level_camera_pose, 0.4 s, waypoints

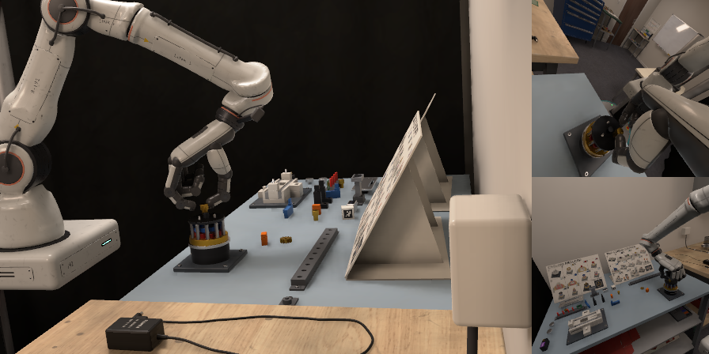R -171 309 1309, -4 100 -1, -97 -4 -24, 11, tips 18 42 156, 25 85 156, 9 62 106, -14 57 94, -30 56 84. Base. Camera 424, -2 19 98, 100 9 0
R457577577496600499403496476011t500500500i500500500m500500500r500500500l500500500 B500500500

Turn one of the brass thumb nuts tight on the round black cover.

R462578580496600499403496477003t506506499 B500499499
